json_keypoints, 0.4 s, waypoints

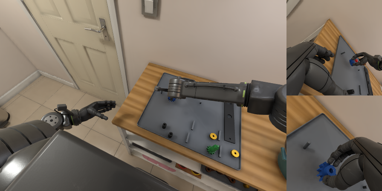R 532 50 53, 0 0 -100, 100 1 0, 24, tips 13 19 105, 21 54 105, 6 58 105, -8 34 50, -18 34 45. L 299 266 126, 29 -96 -3, -89 -28 36, 81, tips 13 10 103, 18 -89 104, 3 -90 105, -11 -90 102, -24 -88 86. Base. Camera 120 32 587, 54 24 -81, 41 -91 0
{"right": {"points": [531.8, 50.0, 173.1, 509.7, 50.0, 53.1, 554.1, 50.3, 53.2], "thumb": [12.5, 19.0, 104.6], "index": [20.5, 54.4, 105.2], "middle": [5.7, 57.7, 105.3], "ring": [-8.1, 33.5, 49.6], "little": [-18.0, 34.1, 44.5]}, "left": {"points": [264.3, 380.3, 129.6, 254.8, 251.4, 143.9, 344.2, 280.0, 107.7], "thumb": [12.6, 10.4, 103.3], "index": [17.7, -89.0, 104.3], "middle": [3.3, -89.5, 105.2], "ring": [-10.6, -90.1, 102.1], "little": [-23.7, -87.9, 85.7]}, "base": [0.0, 0.0, 0.000]}

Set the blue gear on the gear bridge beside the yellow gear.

{"right": {"points": [506.7, 35.1, 282.7, 491.8, 34.9, 162.7, 521.5, 35.3, 162.6], "thumb": [14.5, 38.1, 99.1], "index": [19.0, 45.3, 102.4], "middle": [5.2, 49.0, 101.8], "ring": [-8.1, 34.0, 48.2], "little": [-18.0, 34.9, 43.6]}, "left": {"points": [264.0, 380.2, 130.0, 254.6, 251.2, 144.0, 343.9, 280.0, 107.8]}}
